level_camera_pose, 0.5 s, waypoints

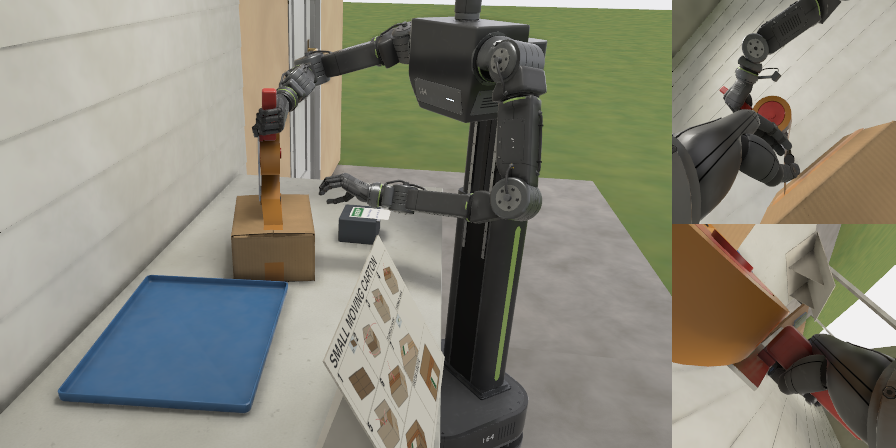R -198 357 1398, -87 14 -48, 50 37 -79, 0, tips 30 50 88, 16 27 65, 5 25 65, -7 22 63, -18 25 64. L -16 554 1474, -83 53 17, 52 85 -10, 20, tips 13 -23 104, 17 -55 105, 3 -55 105, -11 -56 102, -23 -58 92. Base. Camera 746, 1 40 92, 100 -1 0
R450589599413514452550537421000t500500500i500500500m500500500r500500500l500500500 L496638618417553517552585490020t500500500i500500500m500500500r500500500l500500500 B500500500

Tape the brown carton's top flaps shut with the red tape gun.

R451590597414517453550538422000t498511493i502511479m501511482r499512475l499508474
